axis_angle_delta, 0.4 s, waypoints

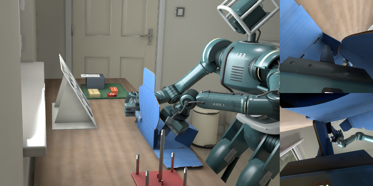R 536 -6 865, 13 98 -14, -99 13 -1, 2. L 528 177 849, 30 -45 -84, 40 -74 54, 0. Base. Camera 1116 1450 1376, -35 -90 -25, -94 35 4

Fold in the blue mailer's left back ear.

right position: 0.1 0.0 -1.1; rotation: -0.95 0.26 -0.16 0.8; gripper: 0.0
left position: -2.0 1.5 4.3; rotation: 0.75 -0.42 -0.51 15.0; gripper: 2.9
base: 0.0 0.0 0.0
